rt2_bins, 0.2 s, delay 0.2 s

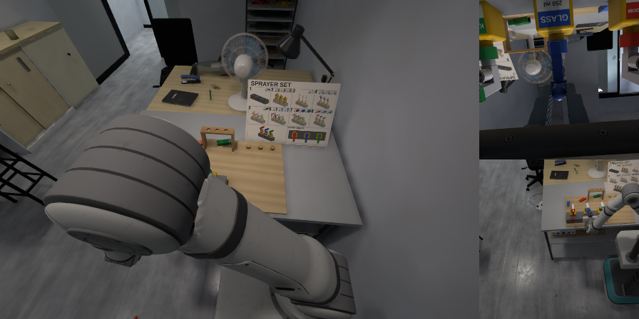R 300 434 979, 98 2 -20, -2 100 0, 17. Base. Camera -1 158 1489, 62 7 -78, 11 -99 0

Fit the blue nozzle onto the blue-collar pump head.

0 128 128 128 128 128 128 180 128 128 128
